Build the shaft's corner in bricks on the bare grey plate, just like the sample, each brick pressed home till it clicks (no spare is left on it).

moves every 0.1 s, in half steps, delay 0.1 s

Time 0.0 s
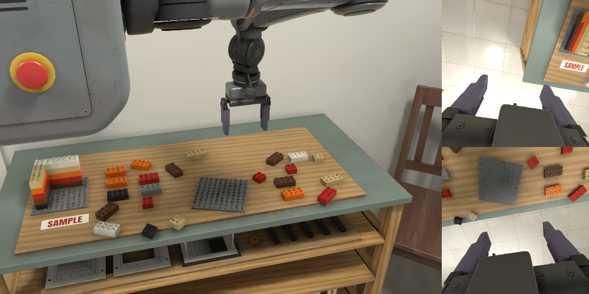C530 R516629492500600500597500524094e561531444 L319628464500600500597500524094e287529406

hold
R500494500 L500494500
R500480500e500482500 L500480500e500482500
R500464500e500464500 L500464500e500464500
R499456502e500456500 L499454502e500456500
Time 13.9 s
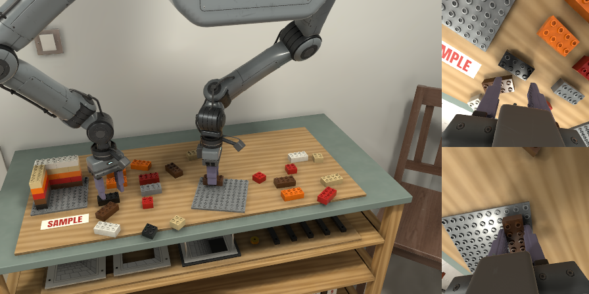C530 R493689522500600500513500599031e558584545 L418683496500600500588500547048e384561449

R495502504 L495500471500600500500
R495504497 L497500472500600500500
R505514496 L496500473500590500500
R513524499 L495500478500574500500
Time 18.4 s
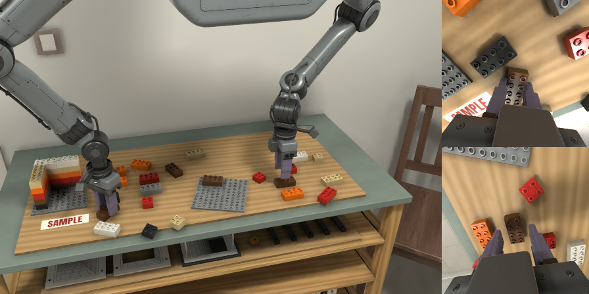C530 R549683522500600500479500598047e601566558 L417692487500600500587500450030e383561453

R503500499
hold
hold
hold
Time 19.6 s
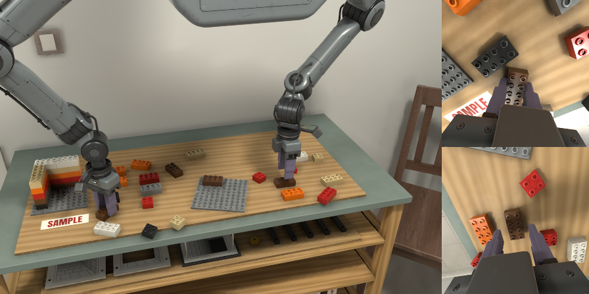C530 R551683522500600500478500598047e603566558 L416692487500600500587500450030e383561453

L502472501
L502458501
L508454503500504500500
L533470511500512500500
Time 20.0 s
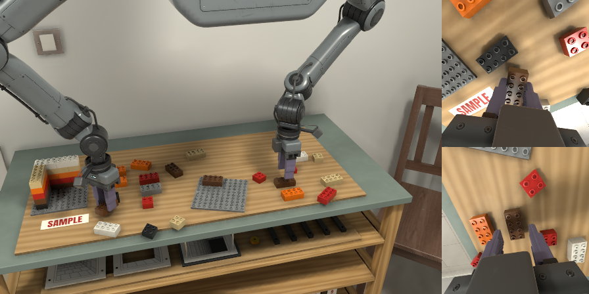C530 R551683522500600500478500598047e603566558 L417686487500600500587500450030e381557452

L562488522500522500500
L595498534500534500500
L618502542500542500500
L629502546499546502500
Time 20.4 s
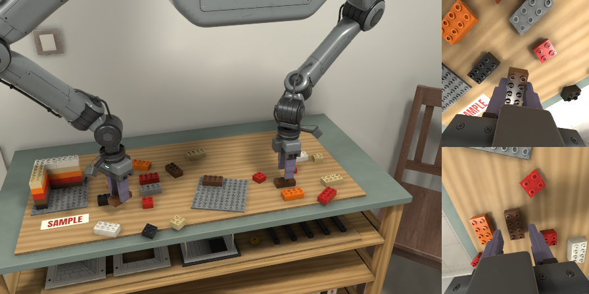C530 R550683522500600500478500598047e603566558 L433682493500600500574500433030e385565456

L629500546499546502500e559570556
L628500545500546500500e565566562
L628500548500548500500e575564564
L630500545498548499500e587562565
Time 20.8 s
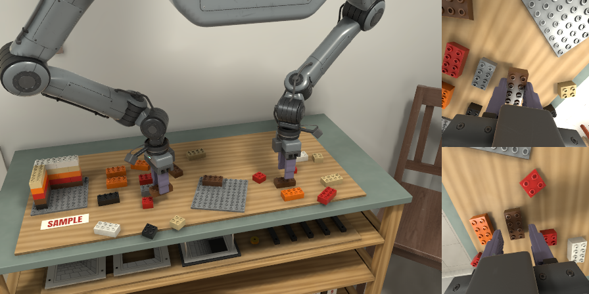C530 R550683522500600500478500598047e603566557 L462682503500600500546500411030e401580470

L630500545500546500500
L629500546500546500500
L626498547500546500500
L615498540500542500500
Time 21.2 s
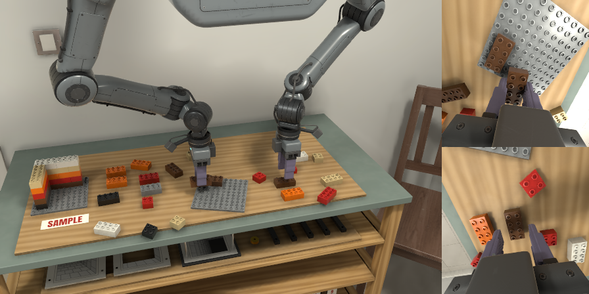C530 R551683522500600500478500598047e603566558 L487682512500600500515500401030e417589481

L596500532500534500500
L560500521500522500500
L529500511501510498500
L508500503
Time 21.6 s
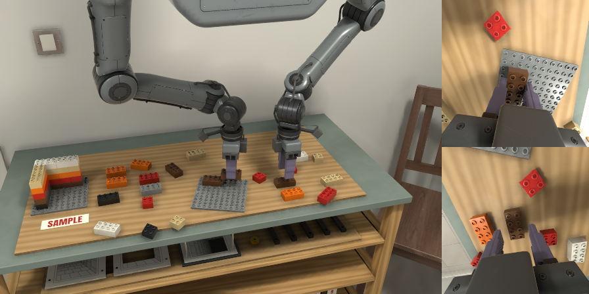C530 R551683522500600500478500598047e603566558 L508682520499600500489500401030e436592492

L502500501500500500500
hold
hold
L498518499
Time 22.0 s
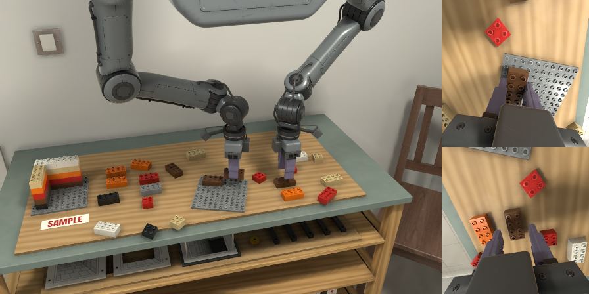C530 R551683522500600500478500598047e603566558 L510682520500600500488500401030e437592493

L497534501
L493530503
L492522502
L495514497
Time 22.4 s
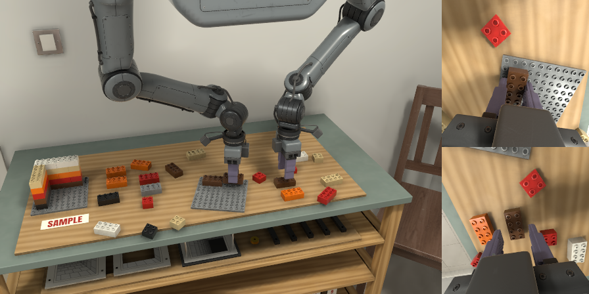C530 R551683522500600500478500598047e603566558 L509688521500600500488500401030e437591495

L500506496
L503502499
L502500504
L501500503
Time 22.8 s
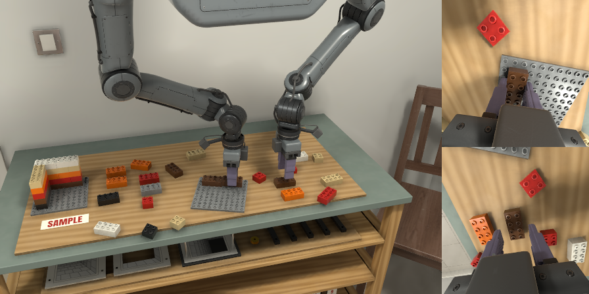C530 R551683522500600500478500598047e603566558 L509689520500600500488500401030e438591495

L499500497
L499500497
L499504502
L496514502
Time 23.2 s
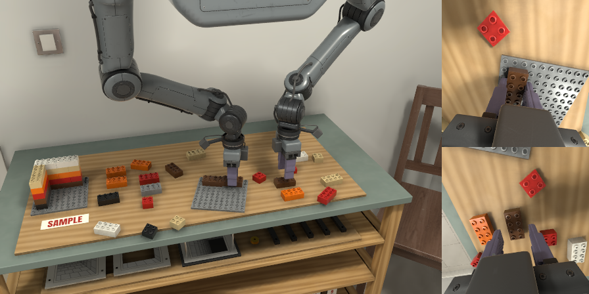C530 R551683522500600500478500598047e603566558 L509689520500600500488500401030e438591495

L492524497
L492526497500500500500
hold
hold
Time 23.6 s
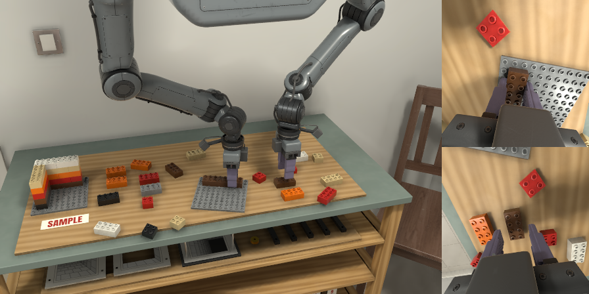C530 R551683522500600500478500598047e603566557 L509690520501600500488500401030e438591495

hold
L490522496
L489526495
hold
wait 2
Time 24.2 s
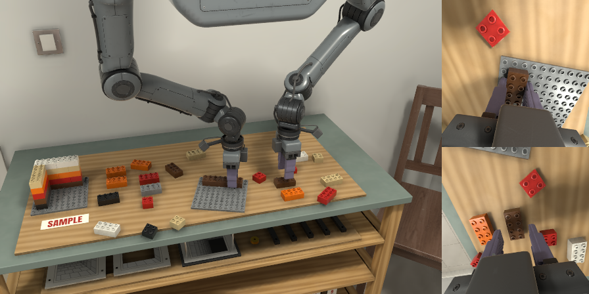C530 R551683522500600500478500598047e603566558 L509691520501600500488500401031e438591495

L494512498499500502510
L499504502499500502516
L499502502
L499502502501500503500
hold
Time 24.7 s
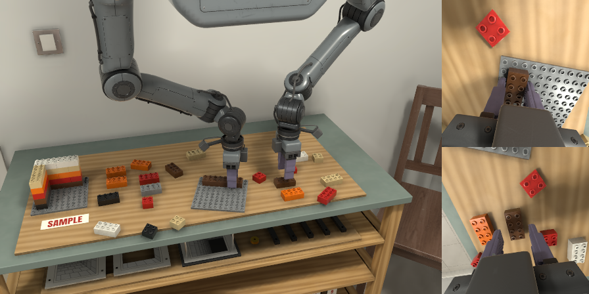C530 R551683522500600500478500598047e603566558 L508691520501600500488500401042e438592495

L500496500
L500484500
L500470500
L496466500e486498496
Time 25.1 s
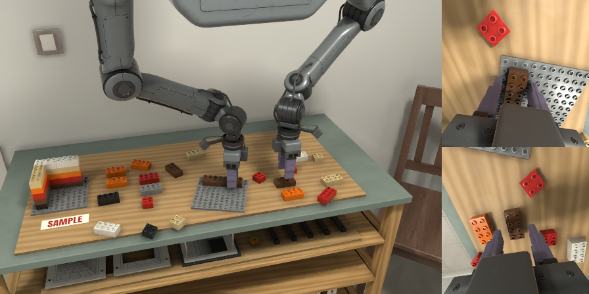C530 R551683522500600500478500598047e603566558 L509688521500600500488500401046e437592494

L484470495500498500500
L450482489500492500500
L412496482498488499500
L377502474498484499500
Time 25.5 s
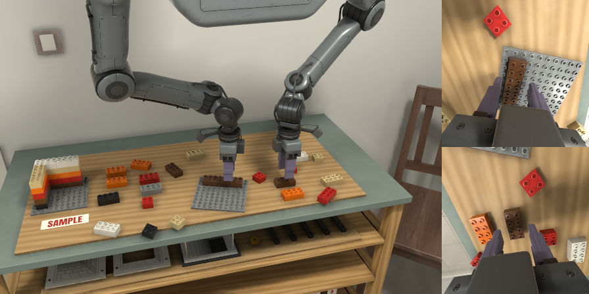C530 R551683522500600500478500598047e603566558 L501683519500600500492500400046e426590490

L359502472500482500500
L353500471500482500500
L352500472500482500500
L352502472500480500500e403436455
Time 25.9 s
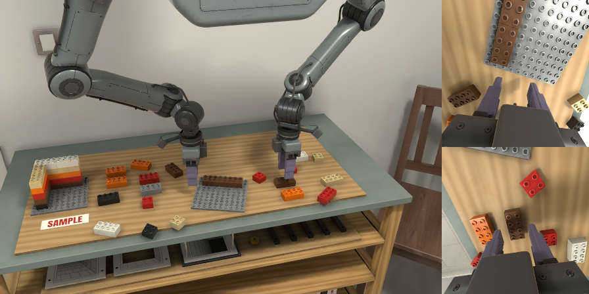C530 R551683522500600500478500598047e603566558 L470683513500600500505500400046e401580479

L353502471500480500500e414432457
L355500472500482500500
L355500472500482500500
L365500474500482500500
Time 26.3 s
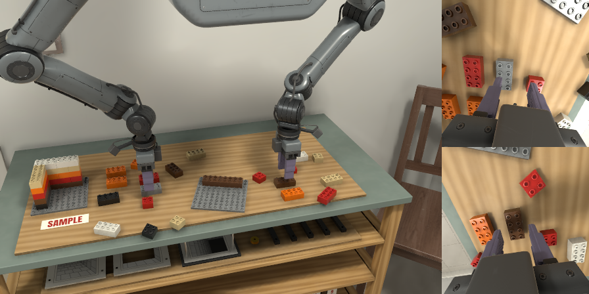C530 R551683522500600500478500598047e604566558 L441683507500600500518500402046e387568471

L383500475500484500500
L423502484500490500500
L460502491
L487502499500498500500
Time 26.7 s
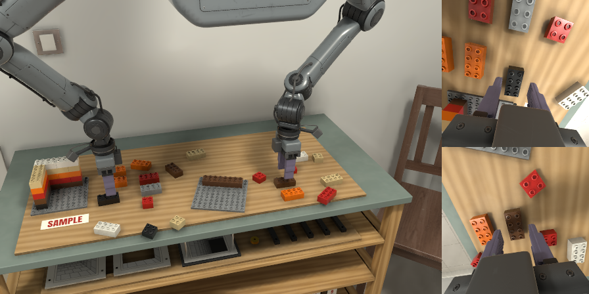C530 R550683522500600500478500598047e603566558 L415683502501600500529500404046e379557464

hold
L500500500
hold
L502502501
L502514501
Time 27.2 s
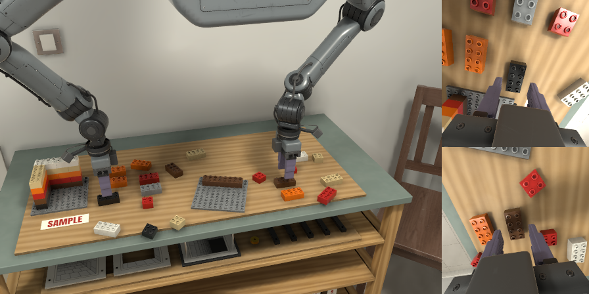C530 R551683522500600500478500598047e603566558 L413683502500600500530500405046e378556463

L503526502
L503530499
L501530498
L499524497
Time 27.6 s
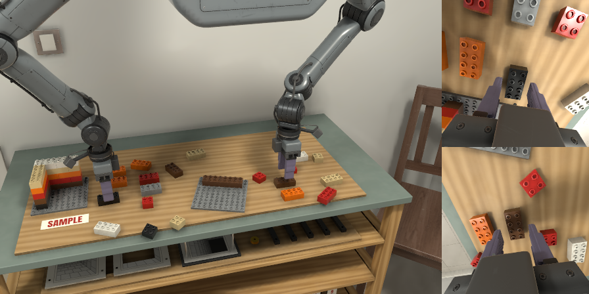C530 R551683522500600500478500598047e603566558 L414689502501600500530500405046e381560465

L500518500499500502460
L500510500500502500460
L500502500500502500460
hold
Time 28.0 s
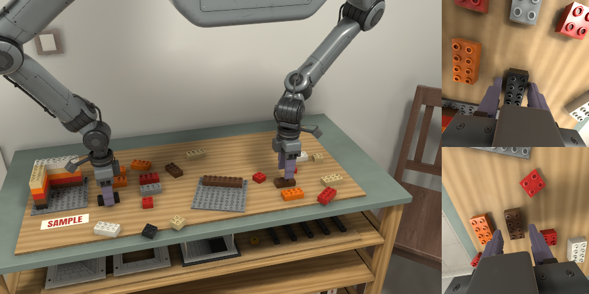C530 R551683522500600500478500598047e603566558 L414692502500600500529500404046e382562465

hold
L502500501500498500462
hold
L500500500
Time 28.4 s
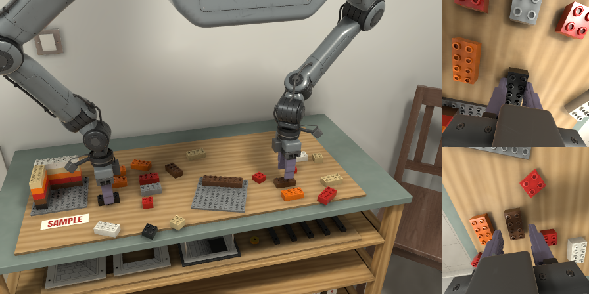C530 R551683522500600500478500598047e603566558 L414692502500600500530500405030e382562465

L500498500
L500484500
L500468500
L498458499
L506454502500498500500
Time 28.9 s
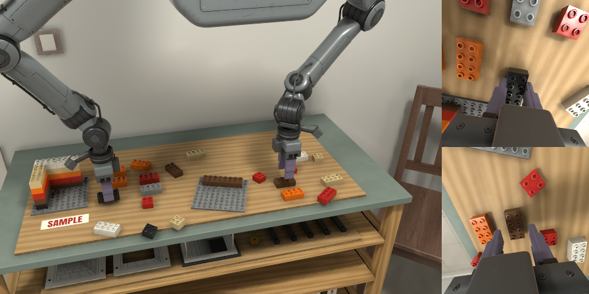C530 R551683522500600500478500598047e603566558 L414687502500600500530500405030e380559464

L533470504500486500500
L564492507500470500500e514520509
L605502510500454500500e532546513
L632500515500442500500e549566512
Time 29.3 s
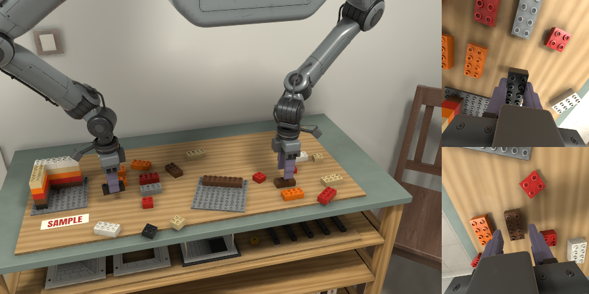C530 R551683522500600500478500598047e603566558 L424682503500600500545500411030e382562465

L647500515500436500500e566576508
L649500516500434500500
L649500516500434500500
L644500516500434500500
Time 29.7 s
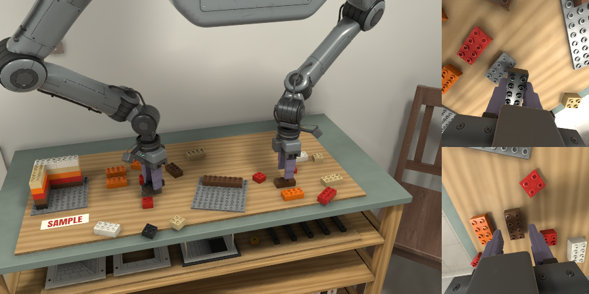C530 R551683522500600500478500598047e603566558 L457682507500600500582500443030e400580466

L633500514500438500500
L616500512500448500500
L576500510502464501500
L537500505502482501500
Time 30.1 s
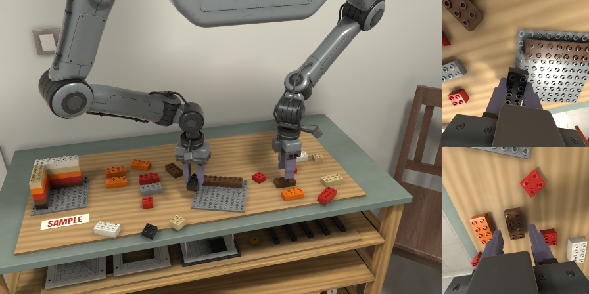C530 R551683522500600500478500598047e603566558 L485682509500600500599500483030e419590464

L512500500500494500500
hold
hold
hold
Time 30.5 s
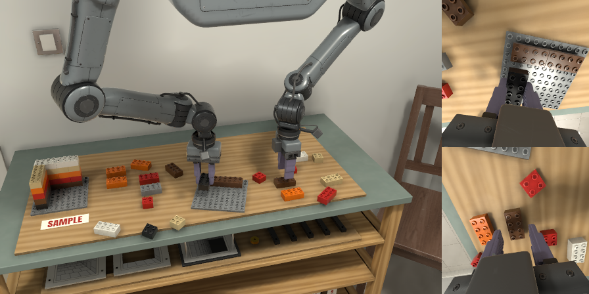C530 R551683522500600500478500598047e603566558 L487682510500600500599500488030e421591464

L501518503
L498536506
L501532510501500498500
L500522507e503502518
